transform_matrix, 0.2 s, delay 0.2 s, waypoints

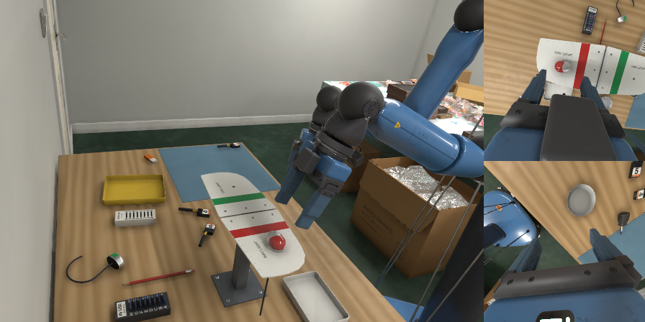R 532 -166 182, 12 6 -99, 93 -36 9, 94. L 741 164 301, 40 5 -92, 13 -99 0, 69. Base. Camera 1026 656 676, -29 -84 -46, -96 27 12
right matrix: 0.347 0.930 0.118 0.532 0.933 -0.355 0.055 -0.166 0.093 0.091 -0.991 0.182; gripper: 0.094
left matrix: 0.910 0.126 0.396 0.741 0.115 -0.992 0.052 0.164 0.399 -0.002 -0.917 0.301; gripper: 0.069
base: 0.000 0.000 0.000

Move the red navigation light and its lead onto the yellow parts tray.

right matrix: 0.347 0.930 0.118 0.532 0.933 -0.355 0.055 -0.166 0.093 0.091 -0.992 0.182
left matrix: 0.909 0.127 0.398 0.761 0.116 -0.992 0.051 0.168 0.401 -0.001 -0.916 0.251
